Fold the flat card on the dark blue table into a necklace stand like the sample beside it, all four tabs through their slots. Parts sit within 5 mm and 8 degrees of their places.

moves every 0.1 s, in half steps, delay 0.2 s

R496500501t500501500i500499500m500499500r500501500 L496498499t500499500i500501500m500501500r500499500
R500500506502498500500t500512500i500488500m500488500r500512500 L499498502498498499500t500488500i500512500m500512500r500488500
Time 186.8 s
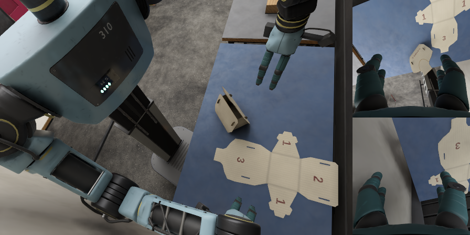C561 R503642236500600500557501582112t519434631i519566631m481566631r481434631e432612255 L545614338500600500443500418112t519566631i519434631m481434631r481566631e528566412

R506502515504496499500 L503498503494494500500t500488500i500512500m500512500r500488500
R517504535510492498500t500511499i500489499m500489499r500511499 L511498510487488497500t500489500i500511500m500511500r500489500
R529508557516488498500t500511499i500490499m500490499r500510499 L518498516479480497500t500489500i500511500m500511500r500489500
R536506576520484497500t500512500i500489500m500489500r500511500 L526498522470472497500t500489500i500511500m500511500r500489500
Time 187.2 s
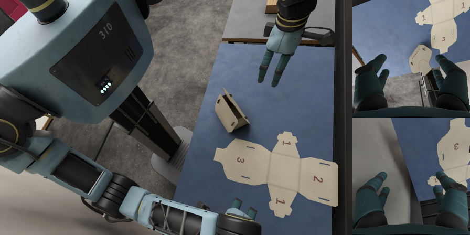C561 R503642238500600501556499583094t519445631i519556632m481556632r481444632e433612256 L546614338500600498444498417095t519555631i519444631m481444631r481556631e527566413

R539500589524480496500t500513500i500488500m500488500r500512500 L529498526467468498500t500489500i500511500m500511500r500489500
R536492594523478494500t500513500i500488500m500488500r500512500 L532498527463468499500t500489500i500511500m500511500r500489500
R530486596525478492500t500512500i500488500m500488500r500512500 L531498525463468499500t500489500i500511500m500511500r500489500
R522480596525480492500t500512500i500488500m500488500r500512500 L533498525463468501500t500489500i500511500m500511500r500489500
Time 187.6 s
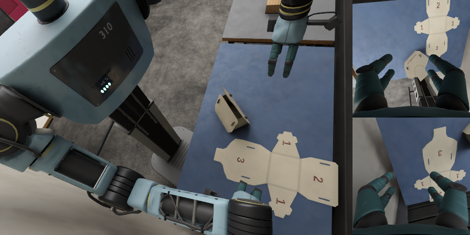C561 R510643250501599512548489587067t519460631i519543631m481543631r481457631e437611260 L551613341503598482457485411070t519542631i519456631m481456631r481544631e522564421

R518474596525480492500t500512500i500488500m500488500r500512500e517496527 L533498525464468503500t500488500i500512500m500512500r500488500
R514466596525480492500t500512500i500488500m500488500r500512500e514494513 L533500525462470505500t500488500i500512500m500512500r500488500
R511462594525480492500t500511500i500488500m500488500r500512500e510492499 L531500525460470506500t500487500i500512500m500512500r500488500
R505458594526480489500t500505500i500488500m500488500r500512500e506492490 L531500523461472508500t500494499i500513499m500513499r500487499
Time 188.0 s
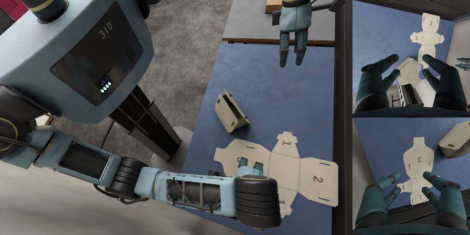C561 R514640267503597526537475590038t519475631i519529631m481529631r481471631e441610265 L557613345506592462475465410042t519528632i519469632m481469632r481531632e514559430

R501456593526480489500t500504500i500494500m500494500r500506500e505492488 L533498525461472508500t500494499i500506499m500506499r500494499
R498450591526480487500i500495500m500495500r500505500e505492486 L533498525461474510500i500506500m500506500r500494500
R496448590526482487500t500506498i500492497m500492497r500508497e504490484 L533500525462474512500t500496499i500505498m500505498r500495498
R492448584524482488500t500501499i500498499m500498499r500502499e504488483 L531500523464476513500t500489497i500517494m500517494r500483494
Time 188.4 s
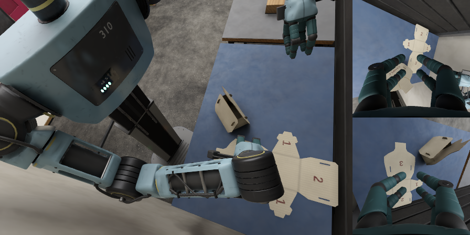C561 R516633283504592539524461589019t519483631i519518631m481518631r481482631e442609265 L563613348510582443491444418021t519518631i519481631m481481631r481519631e508554435

R490452577522484490500t500499500i500499500m500499500r500501500e505486478 L528498520466478513500t500497499i500506498m500506498r500494498
R490460560518488491500t500498501i500502501m500502501r500498501e505488478 L521498517472482511500t500492497i500513495m500513495r500487495
R492472541515492494500e504490483 L516498513479488507500t500506502i500493503m500493503r500507503
R493482522e503494489 L508498506488492503500
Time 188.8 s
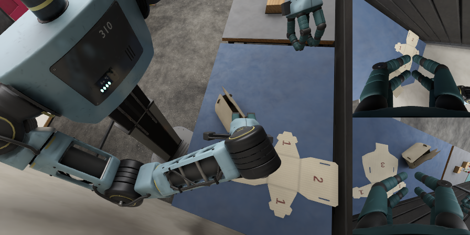C561 R516625298505586551513449585013t519485630i519515630m481515630r481485630e442607262 L568613352512569429507428431003t519510629i519491628m481491628r481509628e505553437

hold
R496496501502498500500 Lt500502501
hold
hold
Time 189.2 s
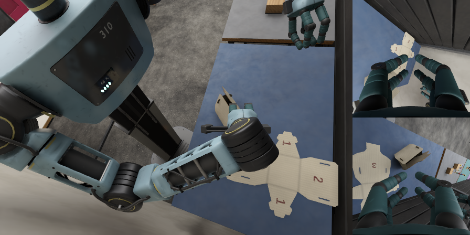C561 R515622302506583555509444583015t519484631i519515631m481515631r481485631e443606260 L570613353514564425512424437014t519515631i519486630m481486630r481514630e504553438

hold
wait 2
R494498500 L493496498
L491496498
R494498500
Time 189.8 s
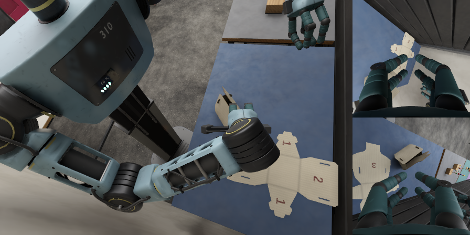C561 R516622302505583556509444583015t519484631i519515631m481515631r481485631e443606260 L570613353514564425512424437015t519516631i519485631m481485631r481515631e504553438

hold
hold
hold
B500501498
B498502491
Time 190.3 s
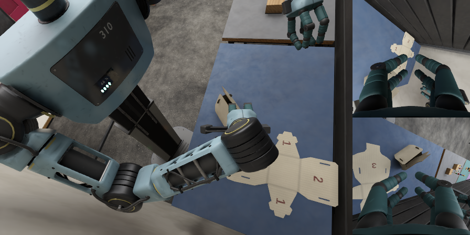C561 R515622302506583555509444583015t519484631i519515631m481515631r481485631e443606259 L570613353514565425512424437015t519516631i519485631m481485631r481515631e503553438

B495505480
B493508469
B491512458
B489514448
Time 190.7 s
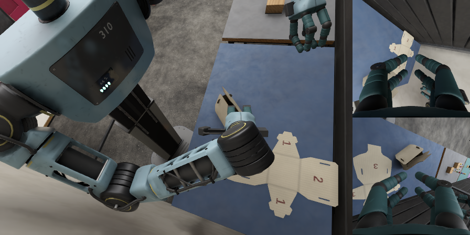C561 R514622300507583555512444582015t519484631i519515631m481515631r481485631e440606260 L570613349511565424509424436015t519515631i519485631m481485631r481515631e506553437

B487517439
B485519432
B484521426
B483522421
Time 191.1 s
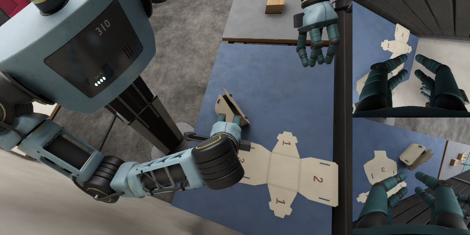C561 R506622294516583553524444579015t519484631i519515631m481515631r481485631e429606265 L569613333500564424499424436015t519515631i519485631m481485631r481515631e518553431

L496498501 B483523418
B483523416
B483523416
B483523418
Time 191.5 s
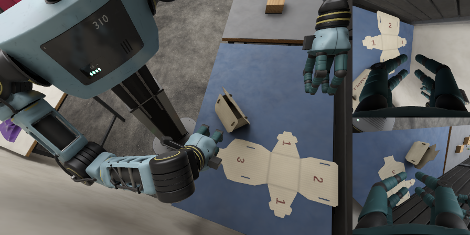C561 R493622287528583548542444572015t519484631i519515631m481515631r481485631e411606276 L563613311482565426485424437015t519515631i519485631m481485631r481515631e536553418

B484522422
B485520428
B486518434
B487516442
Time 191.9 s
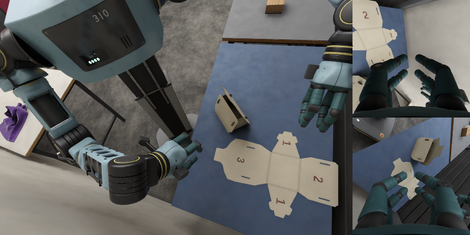C561 R479622283538583541557444560015t519484631i519515631m481515631r481485631e397606292 L553613290466565432471424443015t519515631i519485631m481485631r481515631e551553400

B489513450
B492510461
B494508471
B496505483
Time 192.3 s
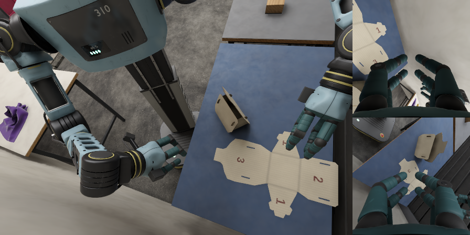C561 R469622283544583534566444550015t519484631i519515631m481515631r481485631e388606305 L543613278455565438462424448015t519515631i519485631m481485631r481515631e559553385

hold
hold
R497498503500500498500
hold
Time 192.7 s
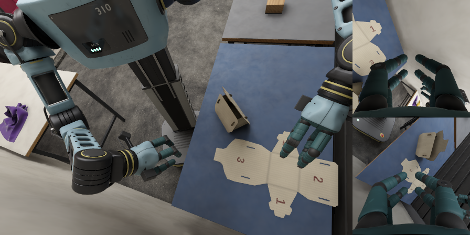C561 R466622283546583532568444547015t519484631i519515631m481515631r481485631e386606310 L540613274453565440460424450015t519515631i519485631m481485631r481515631e561553380

hold
hold
R499500502 L499500502
R499506502e502506500 L497506503e501510498
R497518503e502518500 L497518503e501522498
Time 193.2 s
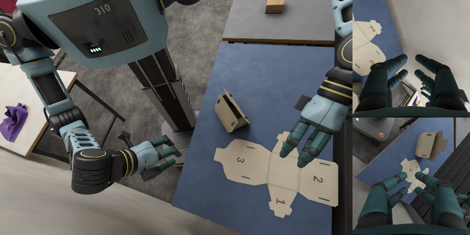C561 R466622283546583532568444547015t519484631i519515631m481515631r481485631e386607310 L540613275453564440460424450015t519515631i519485631m481485631r481515631e561553380

R497534503e502534500 L496532501e501536498
R496548501e500546500 L496548501e501548496
R498562500e500554500 L498560500e500556494
R498564500e500556500 L499562502e501558496
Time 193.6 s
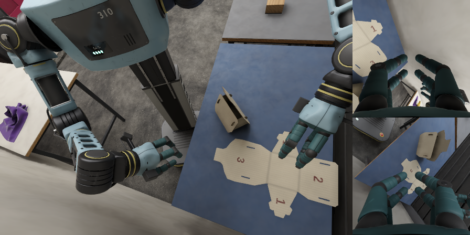C561 R466625283546583532568444547015t519484631i519515631m481515631r481485631e386609310 L540617275453564440460424450015t519515631i519485631m481485631r481515631e561556380

R499562502e500556502 L499562502e501558496
R497552503e502552500 L497554503e500554498
R497550503e502552500 L497550503e500554498
R497550503e501552498 L497550503e500554498
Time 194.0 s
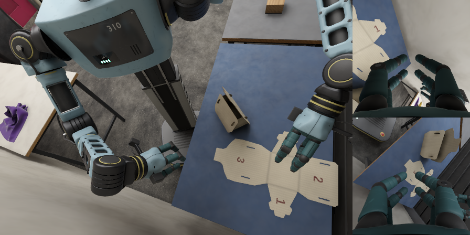C561 R466636283546583532568444547015t519484631i519515631m481515631r481485631e386618310 L540627274453564440460424450015t519515631i519485631m481485631r481515631e561565380

R497552503e501552498 L497552503e500556498
R499552502e502552500 L497552503e501556498
R498550500e504550499 L499548502e500554498
R499548502e504550499 L499548502e500554498
